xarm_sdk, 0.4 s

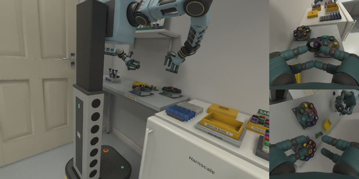R 328 -253 1063, 8 69 -72, 38 65 66, 32, tips 19 -25 109, 19 24 109, -19 24 109, -19 -24 109. L 318 15 1023, 18 -85 -50, -98 -10 -19, 24, tips 19 19 109, 19 -21 110, -19 -6 103, -19 6 103. Base. Camera -475 -759 1130, 69 68 -25, 71 -69 11
right.set_servo_cartesian([327.9, -253.2, 1062.9, 137.6, -12.3, 160.5])
right.set_gripper_position(245)
right.move_thumb(18.6, -24.7, 109.4)
right.move_index(18.6, 23.7, 108.9)
right.move_middle(-18.6, 24.2, 109.1)
right.move_ring(-18.6, -24.2, 109.1)
left.set_servo_cartesian([317.8, 14.9, 1022.7, -159.6, -57.6, -101.8])
left.set_gripper_position(180)
left.move_thumb(18.6, 19.2, 109.3)
left.move_index(18.6, -20.6, 109.9)
left.move_middle(-18.6, -5.8, 102.6)
left.move_ring(-18.6, 6.0, 102.7)
base.move(0.0, 0.0, 0.0)

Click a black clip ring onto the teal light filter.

right.set_servo_cartesian([343.3, -141.4, 1053.8, 130.3, -45.2, 151.3])
right.set_gripper_position(252)
right.move_thumb(18.6, -25.1, 109.6)
right.move_index(18.6, 24.3, 109.1)
right.move_middle(-18.6, 25.1, 109.3)
right.move_ring(-18.6, -25.1, 109.3)
left.set_servo_cartesian([317.1, -21.8, 1034.7, -253.6, -65.5, -9.9])
left.set_gripper_position(66)
left.move_thumb(18.6, 7.2, 101.3)
left.move_index(18.6, -0.7, 95.0)
left.move_middle(-18.6, -2.7, 100.4)
left.move_ring(-18.6, 2.9, 100.5)
base.move(-0.2, 0.1, 0.0)
